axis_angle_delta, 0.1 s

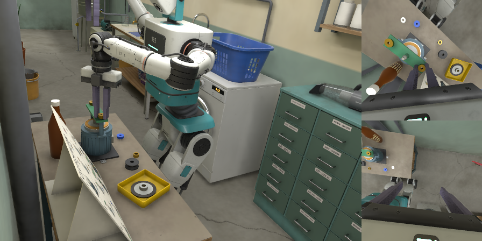R 340 -278 1206, 0 0 -100, 0 -100 0, 128. L 433 217 959, 0 0 -100, -75 67 0, 24. Base. Camera 699 1192 1432, -47 -77 -43, -87 48 11

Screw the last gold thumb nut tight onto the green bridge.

right position: 0.0 0.0 0.0
left position: 0.0 -0.1 0.0; rotation: 0.00 0.02 -1.00 27.0; gripper: 0.0
